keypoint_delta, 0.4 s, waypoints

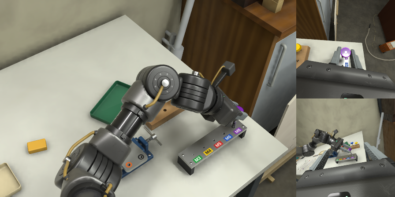R 398 627 530, -80 7 60, 60 21 77, 110. L 235 747 624, 66 67 33, 46 -3 -89, 29. Camera 856, 1 75 66, 100 -1 0

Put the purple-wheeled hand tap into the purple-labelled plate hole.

R500500500 L499495503489501519516500470
